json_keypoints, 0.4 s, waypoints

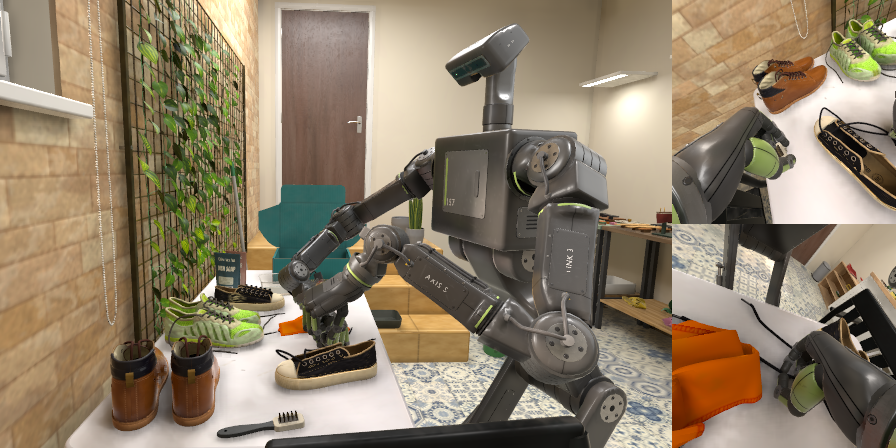R 354 -158 -5, 0 0 -100, -74 68 0, 0, tips 18 35 106, 20 50 106, 7 44 67, -10 40 59, -21 40 54. L 441 80 153, -6 -25 -97, -98 21 1, 6, tips 15 -32 124, 16 -61 126, 6 -44 75, -10 -40 66, -21 -39 60. Base. Camera 643 811 467, -29 -95 -13, -96 29 2
{"right": {"points": [354.1, -158.3, 114.8, 361.2, -164.8, -5.2, 346.4, -151.2, -5.1], "thumb": [17.8, 35.3, 105.7], "index": [19.6, 49.5, 106.5], "middle": [6.7, 44.2, 66.8], "ring": [-9.7, 40.0, 59.5], "little": [-21.1, 39.6, 53.9]}, "left": {"points": [448.6, 109.9, 269.0, 428.9, 83.0, 153.0, 454.0, 77.6, 152.8], "thumb": [15.1, -31.6, 124.4], "index": [15.5, -61.0, 125.6], "middle": [6.2, -43.6, 74.7], "ring": [-10.1, -39.9, 66.4], "little": [-21.3, -38.9, 59.8]}, "base": [0.0, 0.0, 0.000]}

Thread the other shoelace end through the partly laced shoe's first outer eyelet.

{"right": {"points": [379.6, -156.9, 125.2, 387.2, -164.1, 5.2, 373.1, -149.7, 5.2], "thumb": [17.9, 41.1, 103.6], "index": [21.0, 43.7, 103.5], "middle": [6.8, 45.2, 62.9], "ring": [-9.6, 41.7, 55.9], "little": [-21.2, 41.0, 51.6]}, "left": {"points": [449.2, 109.6, 268.7, 429.5, 82.7, 152.8, 454.5, 77.3, 152.6], "thumb": [14.9, -31.6, 124.5], "index": [15.4, -61.2, 125.7], "middle": [6.1, -43.6, 74.8], "ring": [-10.2, -40.1, 66.9], "little": [-20.7, -39.0, 60.2]}, "base": [-0.2, -0.1, 0.000]}
